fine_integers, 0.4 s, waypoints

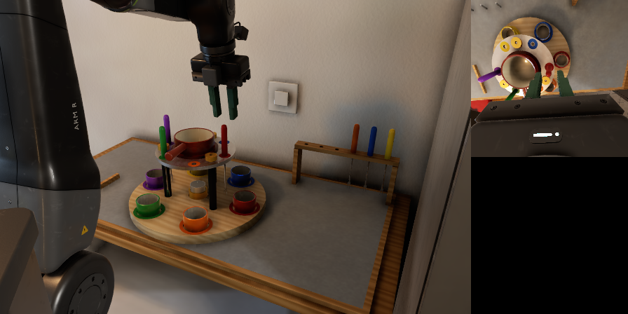R 417 -303 260, 13 -11 -99, -65 -76 0, 29. Base. Camera -337 -146 511, 88 -21 -42, -23 -97 -1
41657,-30350,26041,28781,-10736,2505,2860,0,0,0

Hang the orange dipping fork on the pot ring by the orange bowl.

41779,-44949,25326,26783,-13756,3418,2860,7,9,3
